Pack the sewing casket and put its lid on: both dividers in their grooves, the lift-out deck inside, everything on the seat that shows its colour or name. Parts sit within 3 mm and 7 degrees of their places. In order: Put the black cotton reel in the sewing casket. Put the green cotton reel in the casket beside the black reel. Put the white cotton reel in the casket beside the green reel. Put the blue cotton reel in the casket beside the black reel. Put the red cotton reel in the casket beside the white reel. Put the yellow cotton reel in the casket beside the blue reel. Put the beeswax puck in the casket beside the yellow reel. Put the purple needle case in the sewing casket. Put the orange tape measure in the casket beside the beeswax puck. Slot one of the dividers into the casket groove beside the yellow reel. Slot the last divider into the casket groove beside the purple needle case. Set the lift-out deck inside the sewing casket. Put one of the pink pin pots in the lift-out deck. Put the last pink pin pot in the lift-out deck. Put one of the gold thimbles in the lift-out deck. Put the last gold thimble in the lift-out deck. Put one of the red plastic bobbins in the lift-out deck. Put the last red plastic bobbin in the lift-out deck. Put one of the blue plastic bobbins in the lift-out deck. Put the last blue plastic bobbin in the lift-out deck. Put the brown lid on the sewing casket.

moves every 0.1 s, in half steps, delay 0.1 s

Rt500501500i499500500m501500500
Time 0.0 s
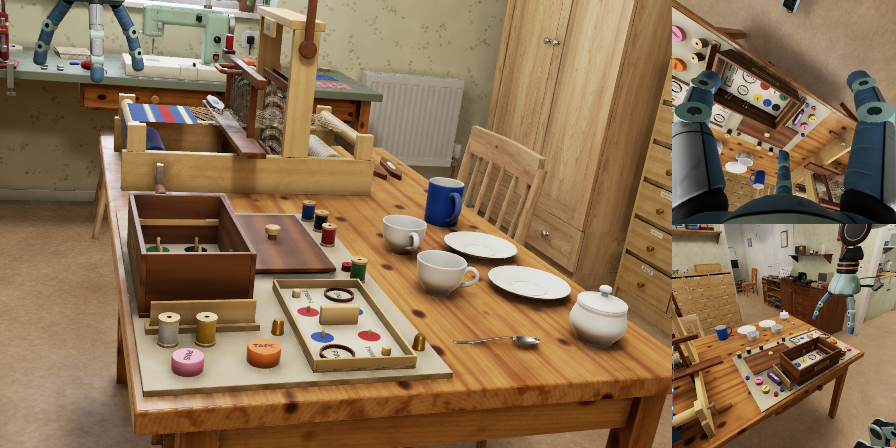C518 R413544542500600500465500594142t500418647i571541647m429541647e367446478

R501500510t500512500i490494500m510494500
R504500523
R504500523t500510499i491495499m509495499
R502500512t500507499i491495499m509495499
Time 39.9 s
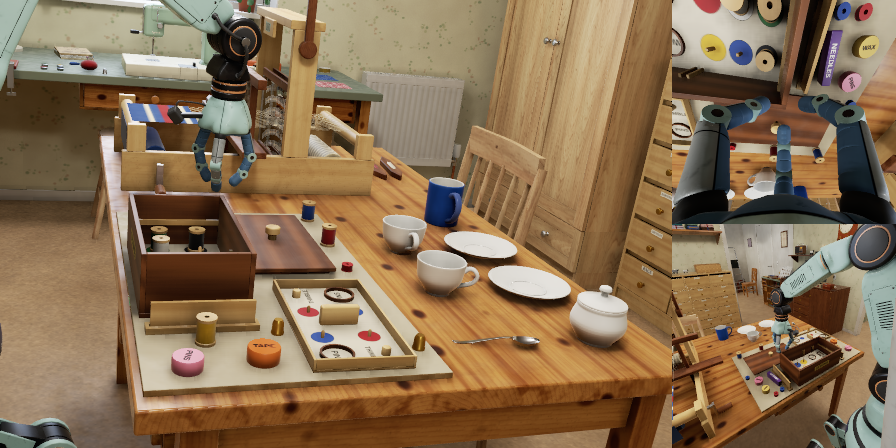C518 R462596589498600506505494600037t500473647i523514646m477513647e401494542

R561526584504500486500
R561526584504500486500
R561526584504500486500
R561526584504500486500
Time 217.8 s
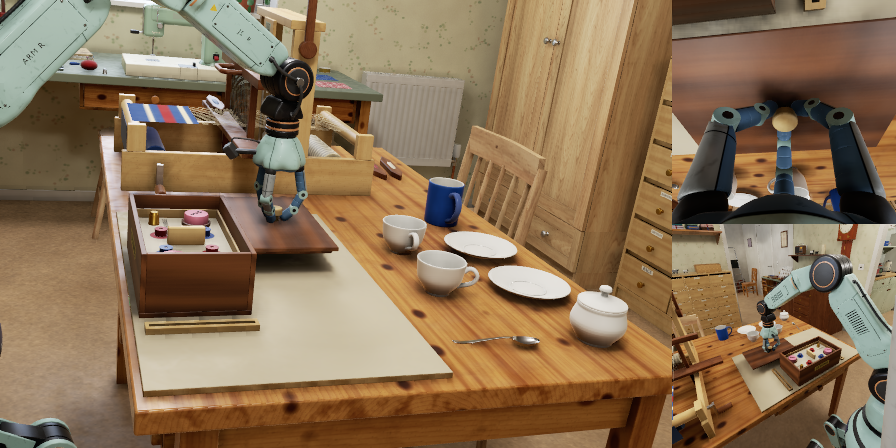C518 R484606594501600501531499595019t500483646i515509646m485509646e417505551

R480400470t500513494i483489490m518490490
R467418449502500499500
R454440431
R446462418502500499500
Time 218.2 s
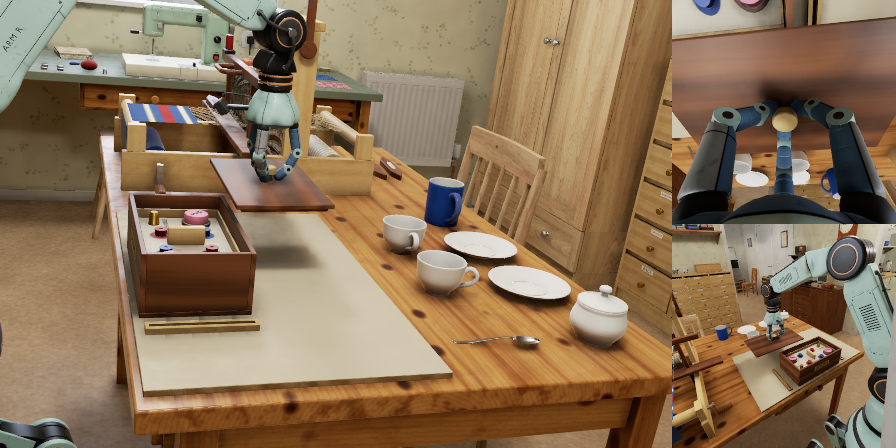C518 R477588584501600502531498595018t500483646i515509646m485509646e405495542

R442480413503500497500
R440494411i484489491m517491491
R439502410500500497500
R439504410500500497500
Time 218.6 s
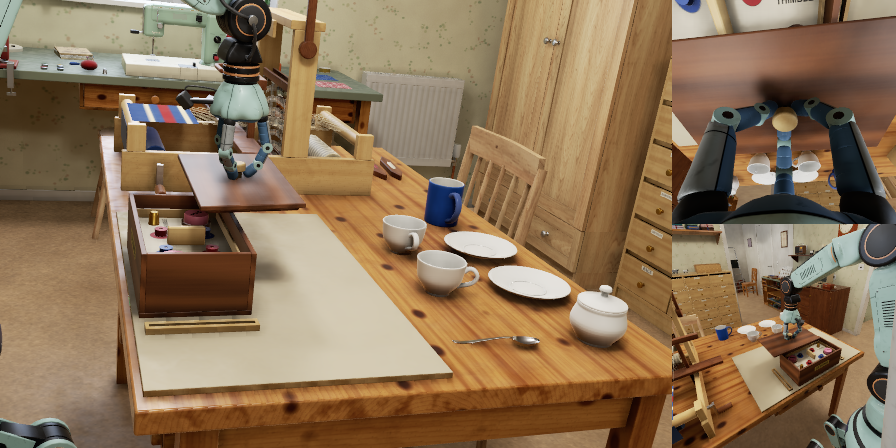C518 R464586565504600504531495595018t500483646i516509646m485509646e389488531

R443504415502500499500t500512494i484490491m516491491
R452508428502500499500
R463514445t500511495i485490492m515492492
R479516466
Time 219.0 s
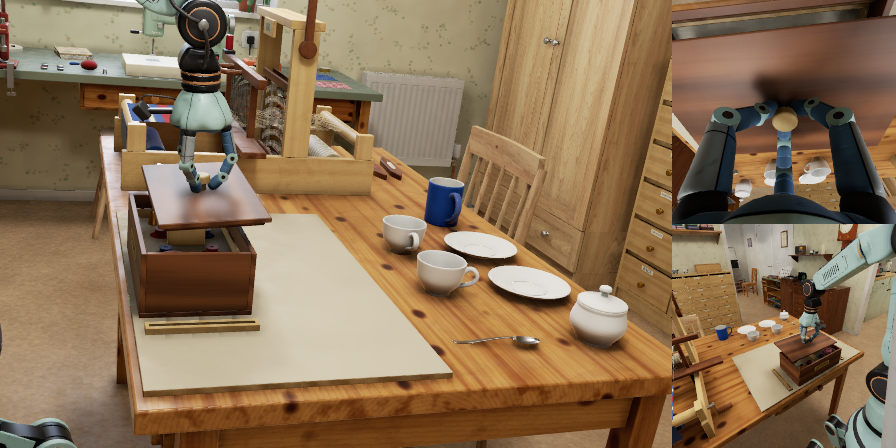C518 R453589549506600505531493595018t500483646i516509646m485509646e375485527

R490518485
R498514494
R499506498
R500500500
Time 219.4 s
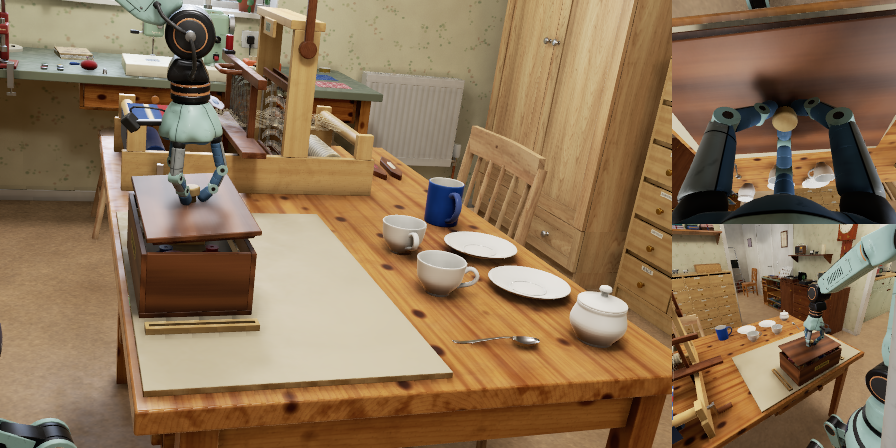C518 R452592547505600505531494595018t500483646i516509646m485509646e376485527

Ri486491492m514493492
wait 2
R500500500
R499502498501502502500
R499504498
